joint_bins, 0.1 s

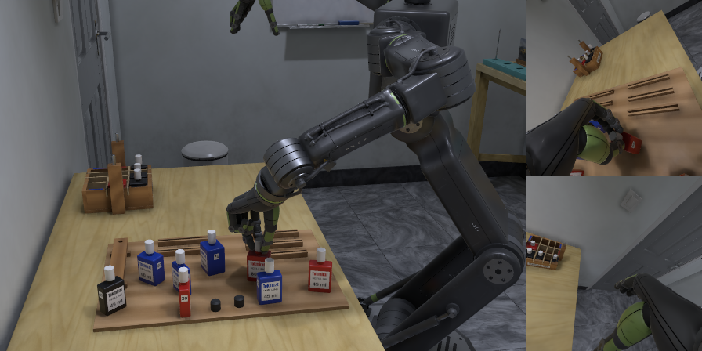R joints 116 10 -80 100 -100 100 -92, 423 52 386, 0 0 -100, 100 0 0, 96, tips 15 -12 123, 21 106 124, 4 106 125, -13 107 122, -28 104 102. L joints 83 118 -108 85 137 -59 -87, 192 612 83, -1 -1 -100, -85 53 1, 9, tips 15 -34 125, 24 -57 125, 6 -58 126, -10 -41 66, -21 -40 59. Torso joints 427. Base. Camera -165 1526 611, 33 -87 -37, -93 -36 0

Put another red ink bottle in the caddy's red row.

128 128 128 128 128 128 128 255 128 128 128 128 128 128 128 128 128 128 128 128 128 128 128 125 130 137 131 126 124 133 0 129 128 127 128 129 128 129 129 127 128 128 128 128 128 128 128 128 128 128
